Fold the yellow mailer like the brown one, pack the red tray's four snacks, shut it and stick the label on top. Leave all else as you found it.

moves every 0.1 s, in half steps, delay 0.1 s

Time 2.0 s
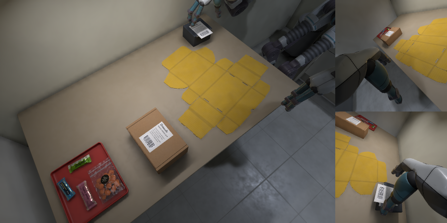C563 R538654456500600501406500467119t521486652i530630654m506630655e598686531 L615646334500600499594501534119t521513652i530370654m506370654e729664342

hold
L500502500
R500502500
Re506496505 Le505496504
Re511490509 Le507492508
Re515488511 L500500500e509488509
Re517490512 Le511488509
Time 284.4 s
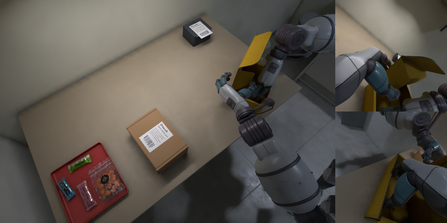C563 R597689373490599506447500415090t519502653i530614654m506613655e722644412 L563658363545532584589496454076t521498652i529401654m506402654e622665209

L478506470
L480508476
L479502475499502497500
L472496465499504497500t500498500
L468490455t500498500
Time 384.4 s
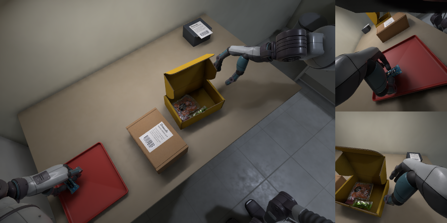C563 R551658373456586476456503590061t522517653i530599655m506599655e701627363 L396686269500600500429500430015t524468633i526420635m509444579e466621195

L500454500
L500410500
L503386499
L510394502500498500500e488466473
L537428515500494500500e497484454
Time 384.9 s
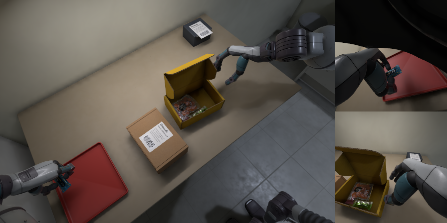C563 R551658373456586476456503590061t522517653i530599655m506599655e701627363 L397665269499600500429500429015t524468633i526420635m509444579e464615189

L568466529501490498500e508506440
L594494541501486498500e516520435
L604502543501484498500e518518436
L609506545501484498500
L609510545502482496500
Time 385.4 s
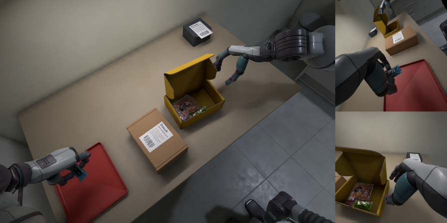C563 R551658373456586476456503590061t522517653i530599655m506599655e701627363 L417661277499600499437499422015t524468633i526420635m509444579e467617176

L607508544502482496500
L607508544501482498500
L609508545503484499500
L609506545503484499500e508504477
L609508545501484498500
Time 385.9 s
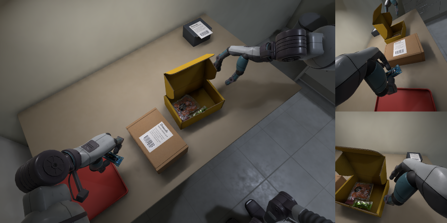C563 R551658373456586476456503590061t522517653i530599655m506599655e701627363 L448662290499600499451499413015t524468633i526420635m509444579e471620165

L607508544501482498500
L608510547503482497500
L606506546503484499500
L607506544501484498500
L607506544501484498500
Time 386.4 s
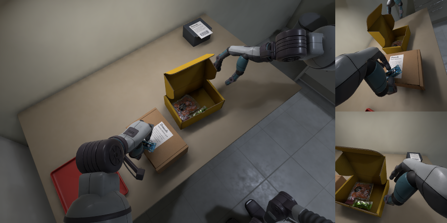C563 R551658373456587476456503590061t522517653i530599655m506599655e701628363 L473664300499600499464499407015t524468633i526420635m509444579e472624166

L606506548503486499500
L601504553503488499500
L596504559504490500500
L591504566505494498500
L586502572508498497500
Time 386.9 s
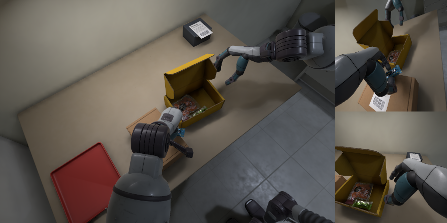C563 R551658373456587476456503590061t522517653i530599655m506599655e701628363 L502665316500600502475502403015t524468633i526420635m509444579e475637181

L583500578510500498500
L582502579510500498500
L577502581510500498500
L559510586514500498500
L543518594517500497500
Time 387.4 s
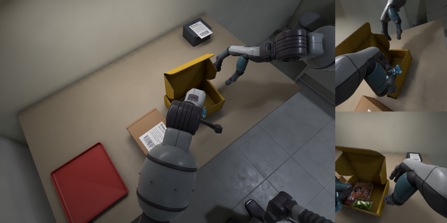C563 R551658373456587476456503590061t522517653i530599655m506599655e701628363 L520666335503600509476510403015t524468633i526420635m509444579e481647199

L527528596520500496500
L515534593520500496500e535532549
L507546567514500498500
L502554538509500500500
L501560516
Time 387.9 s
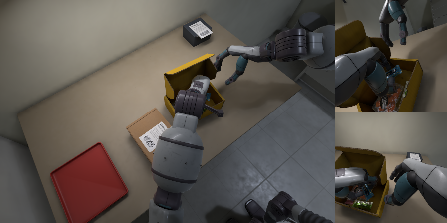C563 R551658373456587476456503590061t522517653i530599655m506599655e701627363 L526676358506597522476523406015t524468633i526420635m509444579e491657214

L499560506
L500562504
L500560504
L501538503
L500516500500498500500t500497499i500506499
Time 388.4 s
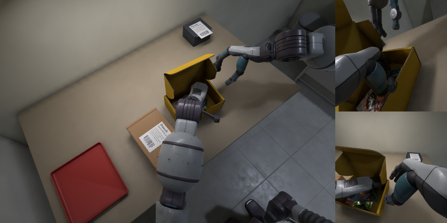C563 R551658373456587476456503590061t522517653i530599655m506599655e701627363 L527688360506597523476524406014t524467633i526420635m509444579e495662213

hold
hold
hold
hold
hold
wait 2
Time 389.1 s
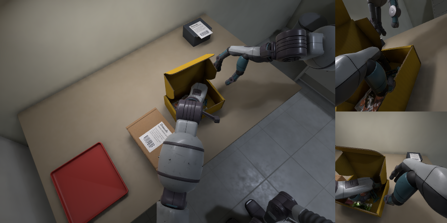C563 R551658373456586476456503590061t522517653i530599655m506599655e701627363 L527689360505597523477524406014t524466633i526420636m509444579e495662213

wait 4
L498502499i501507497
L500500500t501499500i501504498m500500502
L500498500t501504501i500497499m500501508
L500496500t500506500i499492499m500500510
L498494499t500506500i499491499
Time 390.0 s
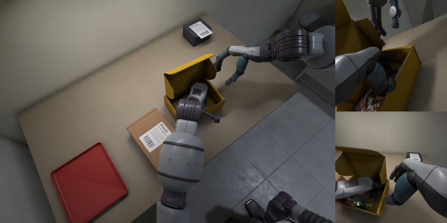C563 R551658373456586476456503590061t522517653i530599655m506599655e701627363 L527689360505597523477524406017t524469634i526417635m509445586e495662213

L499492497t500505500m500500507
L499486497t500504500
L499476497
L498460495t500500499
L496444489t500499500
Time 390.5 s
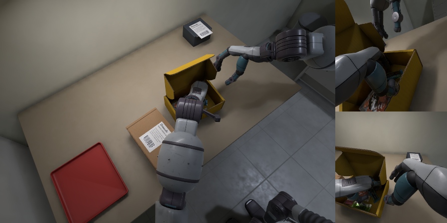C563 R551658373456586476456503590061t522517653i530599655m506599655e701627363 L526683359506597523477524406026t524475633i525410635m509445593e494661213

L495426478
L492420464496498500500t500499500
L491430437488496501500
L490448416481492502500
L488456411480486504500
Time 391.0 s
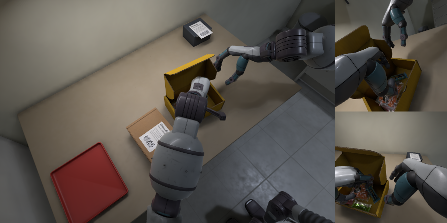C563 R551658373456586476456503590061t522517653i530599655m506599655e701627363 L524666346504598517480518404024t524473633i525410635m509445593e486653208

L485460416481480502500
L480458427482474501500
L475458438483468499500
L475460449485468500500
L478466457487470500500
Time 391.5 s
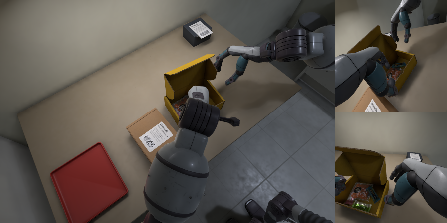C563 R551658373456586476456503590061t522517653i530599655m506599655e701627363 L519655327501600504503504400024t524473633i525410635m509445593e481647200

L485474469491480500500
L492486483495488502500
L496494494
hold
L500500500498500499500
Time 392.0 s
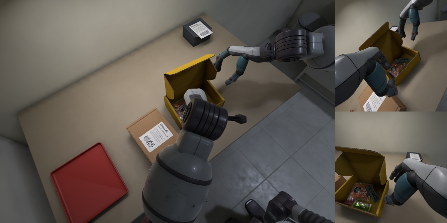C563 R551658373456586476456503590061t522517653i530599655m506599655e701627363 L517651323500600501514501401024t524473633i525410635m509445593e480645200

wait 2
Li500500501
Lt500502504i499496507m500500505
Lt500513515i500484517m499496525
Lt502528520i502469518m497470551
Lt501533514i505471510m497442552
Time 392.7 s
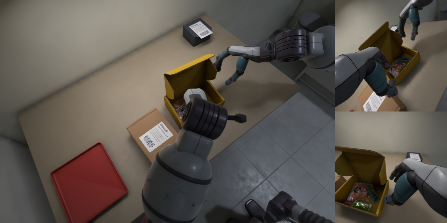C563 R551658373456586476456503590061t522517653i530599655m506599655e701627363 L517651323500600500514500401038t524481644i524398649m508445610e480645200

Lt498527504i506479501m499432533
Lt496514499m500453511
Lt497506498m500477501
Li500499500
hold
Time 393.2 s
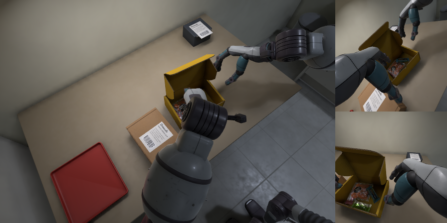C563 R551658373456586476456503590061t522517653i530599655m506599655e701627363 L517651323500600500514500401119t522513652i530371653m506372655e480645200

hold
R497506497500502500500t500497500i500503500m500503500 L495454502500492491500t499491502i500507501m500503500
R495510491t500495500i500505500m500505500 L492408503500484480500t500487502i500510501m500507500e482472534
R494512489500504500500 L489382504500480476500t500485502i500511501m500509500
R496514489498504499500 L490390507497482477500t500487500i500510500m500510500
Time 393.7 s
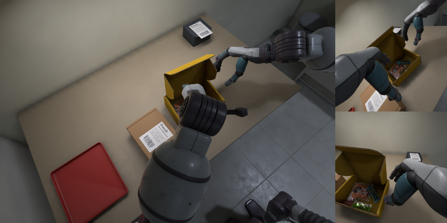C563 R550659372456586476457502590066t522515653i530601655m506601655e701628363 L516642323506600500519499402111t521506653i530377655m506373655e478643204

R495514491498504499500 L489400519494482480500t500489500i500510500m500511500
R495512491500504500500 L489414534487484481500t500490500i500510500m500511500
R493514490500504500500 L489436559478484481500t500490500i500510500m500511500e480430596
R493514492500504500500 L487452576472486485500t500489500i500511500m500511500e471398597
R493516492 L484460583468488488500i500510500m500511500e471378592
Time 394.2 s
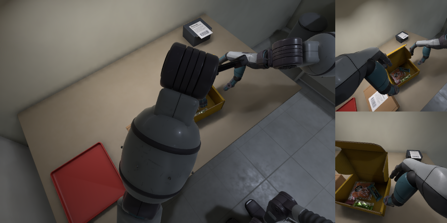C563 R549662369455586477460503592070t522513653i530603655m506603655e699632362 L515618329526596494533485407076t522488654i530393655m506390655e474631223

R491518491 L484464583466488487500t500498500i500504500m500506500e480376588
R488520492 L483468585468488488500t500499500i500503500m500505500e492380584
R486520492 L483476587468488488500t500501500i500502500m500501500e505390586
R492514494 L484498587466490487500t500493499i500507499m500503499e518408585
L487522586467494485500t500499500i500501500m500502500e529420586
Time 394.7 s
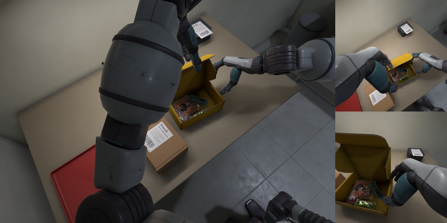C563 R546667367455587478461503592070t522513653i530604655m506603655e695636360 L511609352541585467539451422059t522481653i530403655m506401655e472596251

L487542586468498483500t500495500i500503500m500503500e542436592
L487554586468498483500t500502500i500497500m500501500e555446597
R500504500 L488558578472498485500e566468601
R499508502 L490550570475500488500e578482599
R499512502 L497548556478502490500e578484588
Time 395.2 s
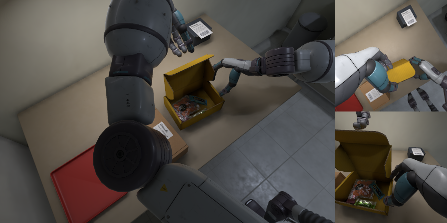C563 R545668367455587478461503592070t522513653i530604655m506603655e695636360 L508619373553564445531425442055t522479653i530404654m506404654e488583277

R500516500 L509550533484500493500t500501500e557492563
R500514500500502500500 L521544507489500495500e525508522
R499516497 L530544478e484520482
R499518497 L528540467e463514461
R497518497t497500500 L517520477e472502470
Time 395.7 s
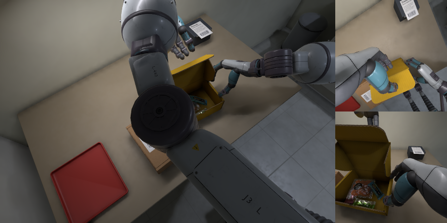C563 R546670367455586478461504592070t523513653i530604655m506603655e695637360 L512629377556554437526416451056t522480653i530403654m506403654e494584284

hold
L501502503
Rt496499500i500499500
L500504496502500501500
L509512480509498504500
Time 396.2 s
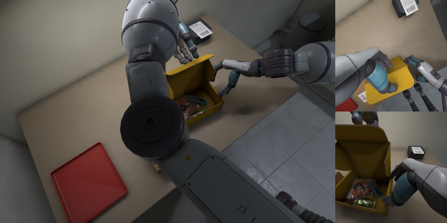C563 R546670367455586477461504592070t523513653i530604654m506603655e696637360 L515631374556554438526417451056t522480653i530403654m506403654e490584280

Rt495499500 L518520464518498508500
R497518497 L521518459525498512500
Rt494500501 L520514461531500514500
L518512464532500517500e447502419
Rt494499500 L518516466530500516500e453502424
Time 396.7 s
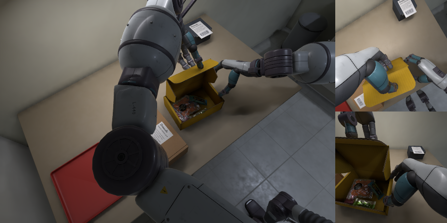C563 R546670367455586477462504592070t523513653i530604654m506603655e696637360 L519636366551569449533429438057t522481653i530403654m506403654e478588265

R497520497503500499500 L517518468530498516500m500500501
Rt493499500 L515522467531498514500
Rt493498500 L513520471533500515500
Ri500499501 L513526471532500517500
Rt492498499 L514528474530500516500t499499500
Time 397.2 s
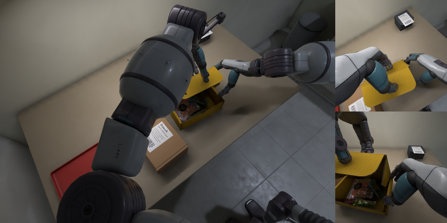C563 R546670367455586477462505592070t523513654i530604654m506603655e695637360 L523641358537589475543459419057t522481653i530403654m506403655e467591243

L513528475530500516500
Rt493497499 L511530476532500517500e486518445
Rt497501500i500498500m500499500 L510532478532500517500
Rt499505500i500497500m500498500 L508532482532500517500
Rt499504500 L507536484530498516500t499499500
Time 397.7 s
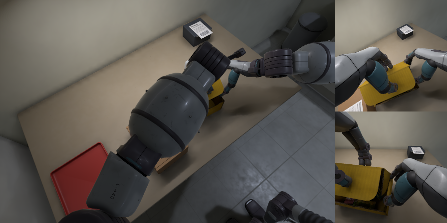C563 R546670367455586478462504592070t523513654i530603655m506603655e695637360 L526647353524597499547488412057t522481653i530403654m506403655e464595231

L505536485532498517500t499498500
Rt498502500i500498500m500501500 L505536489532500517500m500500499
Rt498501500 L501536492530500516500e504546462
L501538494530500516500e508548468
Rt498500500i500499500 L500542496528498515500e508552468
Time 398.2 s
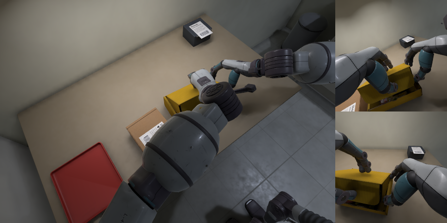C563 R546670367455586478461504592069t524513654i530604655m506602655e696637360 L528655350509595529546522414057t521481653i530403654m506404654e464608219

L501544494523500513500
L501536494t501498500
L500528496500498500500
L494516504484498493500t501497500
L492508507472500485500
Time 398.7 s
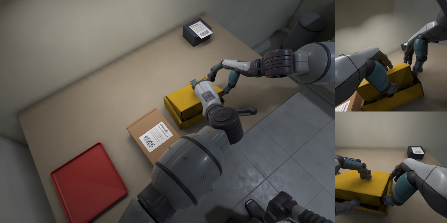C563 R546670367455586478461504592069t524513653i530604655m506603655e696637360 L529662348503591540544535417058t521481653i530403654m506403654e465615215

L491504511468500483500i500501500m500500501
L493504510472500485500t500493500i500503500m500501501e496462533
Rm500501500 L494504508479498488500i500504500
Rt498499500 Lt500492499
L496508505493500497500t501491499i500503500m500503500
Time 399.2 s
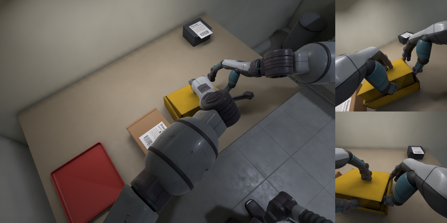C563 R546670367455586478461504592070t524513653i530604655m506603655e696637360 L529662348513597520547512413057t521482654i530406654m506402654e464607221

Lt501492499i500501500m500502500
Lt501495499i500499500
Li500498500
Lt500496500i500498500m500502501
Lt500496500
L495514506494500495500t500497500i500498500m500501501
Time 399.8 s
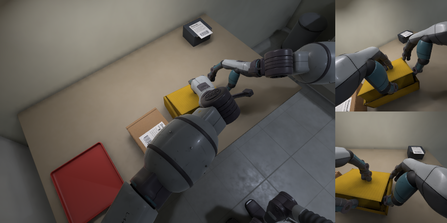C563 R546670367455586478461504592070t524513653i530604655m506603655e696637360 L529662348513597519547511412057t521482653i530406654m506402654e464606221

L494524508490500493500t500499500i500497500m500500501
L490526513483500490500t500501500i500495500m500499501
L489518515474500486500m500497501
L488508517470500484500
L491510516472500485500t501496500m499494502e503476537
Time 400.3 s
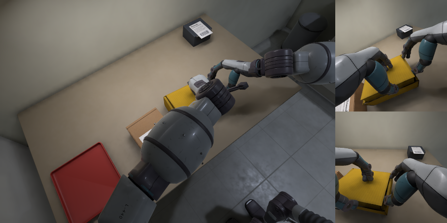C563 R546670367455586478461504592070t524513653i530604655m506603655e696637360 L528663349520598508547497412063t521487653i530401654m506405653e464605225

L492516514484498491500e503488523
L491524509502498501500t501497499m499491503
L493532506513500506500m500489503
L495536502515500507500m500487504
L495532502511500505500m500486504
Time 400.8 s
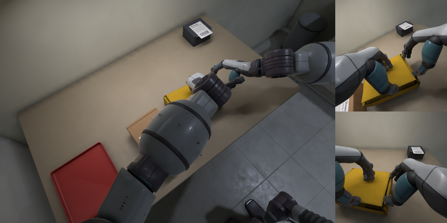C563 R546670367455586478461504592070t524514653i530604655m506603655e696637360 L528665351520598506547496412061t522486653i530401654m506406652e464603228

Rt498499500 Lt500496500m499486504
Lm499486504
Lt499499500m499488503
hold
Lt499501500
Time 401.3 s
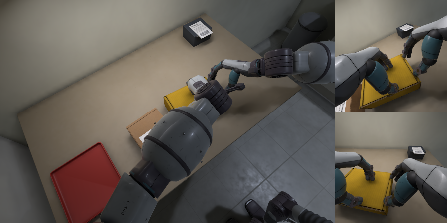C563 R546670367455586477461504592070t521513653i530603655m506603655e696637360 L527667351518598511547501412062t522482653i530401654m506399655e465606226

Lt500501501
Lm500493501
hold
hold
R496480505504500500500t500503500i500498500m500497500 Lt500498499i500502500m500500501
R496446518509500500500t501512499i500492499m500494499 Lt500494500i500506500m500506500
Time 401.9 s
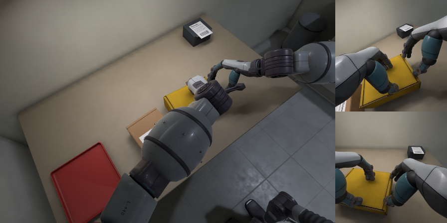C563 R546670367455587477461504592070t521513653i530603655m506603655e696636360 L527667351518598511547501412063t521483654i530401654m506398655e465606225

R498440552522502499500t501524497i499484498m500490498e496472518 Lt500491500i500509500m500509500
R506462579534504498500t502532495i499479497m500487498e504474515 L496506500t500489500i500511500m500511500
R506482578533502500500t499495501i500501501m500500501 L495494498498502499500t500490500i500511500m499512500
R504492544t499488503i501505502m500501502 L496492500t500490500i500511500m500512500
R501498512506502501500t499488502i501504501m500499501 Lt500491500i500510500m500511500
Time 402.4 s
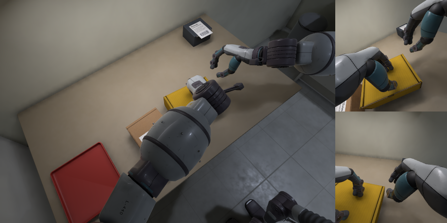C563 R547660381456590495462486591029t523538650i529585653m506591653e696632363 L527667351518598510546501411039t522472653i530413655m506411655e464606225

Ri500497500m500495500 L500502500t500492500i500505500m500506500
Rt500503500m500499500 Lt500497500i500503500m500506500
Rt501513498i500492498m500497499 Lt500501500m500501500
R500500500t500501500i500499500m500498500 L500500500t500496499i500505499m500503499
R501498512504500500500t500504500i500497500m500497500 L496496498500504500500t500498500i500501500m500501500
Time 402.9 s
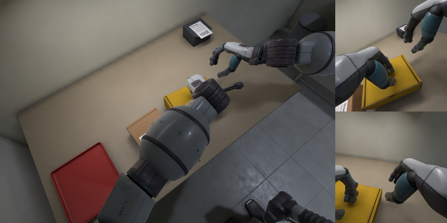C563 R547659383456590498463483591039t522529653i530587654m506591654e696632363 L526666351519598510546500411020t522463653i530423655m506422655e464605225

R504488572529502498500t499494501i500504501m500499501 L476476496505518498500t500496499i500502499m500502499
R509480634554504498500 L455458493510534493500t499500500i500498500m499500500
R510478641558504498500e510490502 L443460490510540492500m499500500
R510484617551502499500i500501500e506494501 L444478492510538492500i500498501m500499501
R508486603544502500500e503502499 L448488494512536492500m501500500
